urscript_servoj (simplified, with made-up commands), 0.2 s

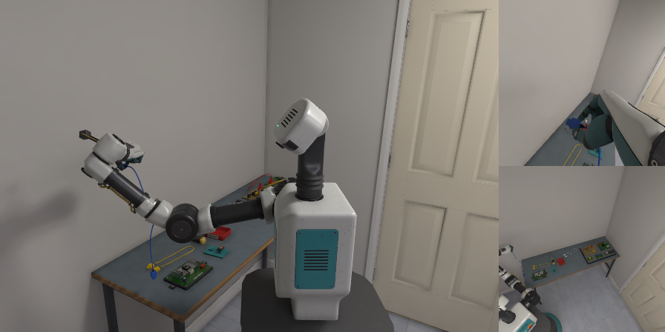R joints 71 -1 62 -72 -105 76, 565 -405 496, 28 -50 -82, -35 -85 40, 6, tips 17 32 124, 15 61 125, 6 45 62, -10 43 56, -22 42 51. Torso joints 375. Base. Camera 131 791 888, 0 -95 -31, -100 -1 1
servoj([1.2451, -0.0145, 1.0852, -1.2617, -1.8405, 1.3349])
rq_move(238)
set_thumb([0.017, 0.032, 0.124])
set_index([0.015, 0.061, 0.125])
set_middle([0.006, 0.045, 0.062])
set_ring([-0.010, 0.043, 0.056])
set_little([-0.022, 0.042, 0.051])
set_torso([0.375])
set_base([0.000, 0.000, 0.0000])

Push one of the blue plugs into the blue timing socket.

servoj([1.2431, -0.0149, 1.0880, -1.2630, -1.8399, 1.3366])
rq_move(255)
set_thumb([0.017, 0.047, 0.119])
set_index([0.018, 0.045, 0.120])
set_ring([-0.010, 0.044, 0.055])
